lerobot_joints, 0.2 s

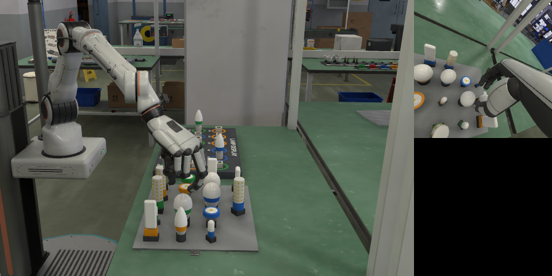R joints 50 30 79 10 45 -48, 580 -506 149, -1 1 -100, 89 -45 -1, 48, tips 21 32 176, 34 101 178, 9 102 178, -14 57 94, -30 56 85. Torso joints 418. Base. Camera 678 -1632 662, -3 95 -32, 100 3 1
{"j1.pos": 49.9, "j2.pos": 29.7, "j3.pos": 79.4, "j4.pos": 10.1, "j5.pos": 45.3, "j6.pos": -47.8, "grip.pos": 35, "thumb_x.pos": 20.7, "thumb_y.pos": 31.8, "thumb_z.pos": 176.4, "index_x.pos": 33.7, "index_y.pos": 101.4, "index_z.pos": 177.9, "middle_x.pos": 8.8, "middle_y.pos": 101.6, "middle_z.pos": 177.5, "ring_x.pos": -13.7, "ring_y.pos": 57.0, "ring_z.pos": 93.6, "little_x.pos": -30.1, "little_y.pos": 55.7, "little_z.pos": 84.8, "t1.pos": 417.8, "forward.pos": 0.0, "left.pos": 0.0, "turn_left.pos": 0.0}

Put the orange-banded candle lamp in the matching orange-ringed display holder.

{"j1.pos": 52.8, "j2.pos": 36.5, "j3.pos": 70.1, "j4.pos": 11.5, "j5.pos": 49.5, "j6.pos": -54.5, "grip.pos": 36, "thumb_x.pos": 20.4, "thumb_y.pos": 31.3, "thumb_z.pos": 176.4, "index_x.pos": 34.2, "index_y.pos": 100.7, "index_z.pos": 177.8, "middle_x.pos": 8.8, "middle_y.pos": 101.6, "middle_z.pos": 177.5, "ring_x.pos": -13.7, "ring_y.pos": 57.1, "ring_z.pos": 93.8, "little_x.pos": -30.5, "little_y.pos": 55.7, "little_z.pos": 84.2, "t1.pos": 417.8, "forward.pos": -0.1, "left.pos": -0.2, "turn_left.pos": 0.0}
